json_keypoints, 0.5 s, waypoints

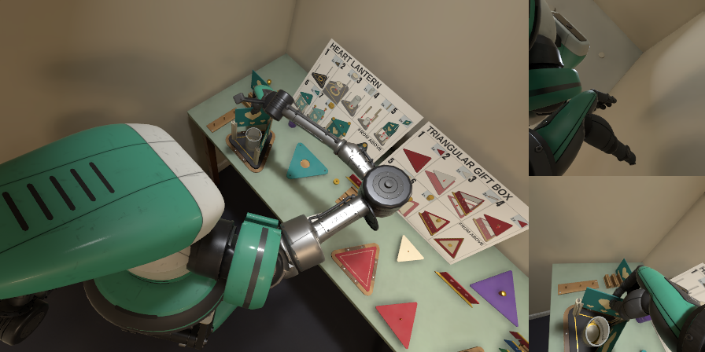R 530 -92 191, 2 22 -98, 97 25 7, 0, tips 15 39 124, 17 51 125, 7 45 62, -10 42 56, -22 42 51. L 222 305 240, 53 65 54, 3 62 -78, 96, tips 15 12 123, 21 -106 124, 4 -106 125, -13 -107 122, -28 -104 102. Base. Camera -22 -181 945, 40 0 -92, 23 -97 10
{"right": {"points": [528.3, -118.5, 308.5, 520.4, -94.6, 190.7, 539.8, -89.7, 192.1], "thumb": [15.0, 39.3, 123.9], "index": [16.7, 50.8, 125.4], "middle": [6.6, 45.2, 62.4], "ring": [-10.1, 42.5, 56.1], "little": [-21.7, 41.6, 50.7]}, "left": {"points": [158.6, 226.2, 175.3, 224.1, 340.7, 194.8, 220.6, 268.4, 285.5], "thumb": [15.1, 12.0, 123.1], "index": [21.1, -105.7, 124.2], "middle": [4.0, -106.3, 125.3], "ring": [-12.5, -106.9, 121.6], "little": [-28.1, -104.4, 102.2]}, "base": [0.0, 0.0, 0.000]}

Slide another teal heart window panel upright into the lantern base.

{"right": {"points": [528.1, -117.9, 254.7, 519.9, -93.7, 137.0, 539.3, -88.7, 138.4], "thumb": [16.9, 52.3, 119.0], "index": [18.9, 38.7, 120.9], "middle": [6.6, 45.2, 62.3], "ring": [-10.6, 42.0, 56.7], "little": [-21.0, 40.9, 51.2]}, "left": {"points": [158.8, 226.2, 175.2, 224.3, 340.7, 194.8, 220.8, 268.4, 285.4]}}
